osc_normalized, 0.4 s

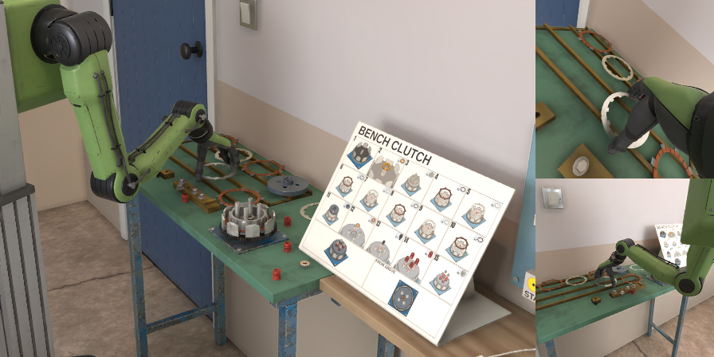R 502 -170 30, 0 3 -100, 99 -10 0, 96, tips 14 -7 124, 21 114 120, 3 113 121, -14 110 119. Base. Camera -1027 -1369 844, 76 51 -40, 56 -83 1

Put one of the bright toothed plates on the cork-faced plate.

[-0.001, -0.001, 0.040, -0.003, 0.004, 0.005, -0.90, 0.000, 0.000, 0.000, 0.000, 0.000, 0.000, 0.000, 0.000, 0.000, 0.000, 0.000, 0.000, 0.000, 0.000, 0.000]
